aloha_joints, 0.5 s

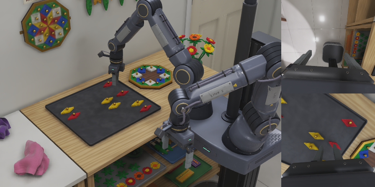R joints 68 24 -9 97 0 36 -25, 180 -632 106, 4 -5 -100, -77 -63 0, 31. L joints -16 20 3 102 -22 66 29, 423 140 280, 0 0 -100, 0 -100 0, 110. Torso joints 532. Base. Camera 1109 868 1189, -49 -67 -55, -81 59 0
[-0.279, 0.356, 0.047, 1.784, -0.383, 1.148, 0.508, 1.00, 1.178, 0.422, -0.154, 1.688, -0.003, 0.634, -0.428, 0.28, 0.532, 0.000, 0.000, 0.000]

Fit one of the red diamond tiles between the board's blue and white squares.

[-0.279, 0.355, 0.047, 1.785, -0.383, 1.147, 0.509, 1.00, 0.906, 0.530, -0.131, 1.544, -0.148, 0.719, -0.331, 0.28, 0.532, 0.000, 0.000, 0.000]
